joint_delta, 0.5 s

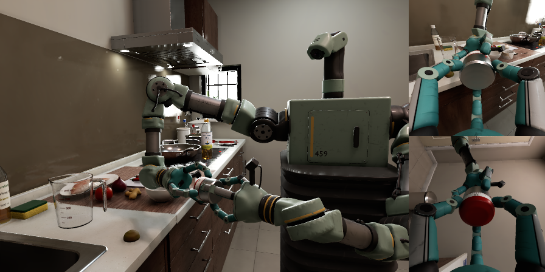R joints 157 64 130 114 17 96 12, 306 -365 999, 50 87 1, 46 -27 85, 55, tips 0 -36 146, 30 19 146, -30 17 146. L joints 45 -14 -53 77 -94 72 -143, 325 -329 998, -49 -87 0, -75 43 50, 55, tips 0 37 146, 31 -18 146, -30 -17 146. Torso joints 327. Camera 949 -178 1216, -96 -27 -11, -27 96 -2

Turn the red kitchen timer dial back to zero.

R501499498493490507504485t500524491i472477485m531487487 L505502501497504507498511t500508500i506496501m493496500
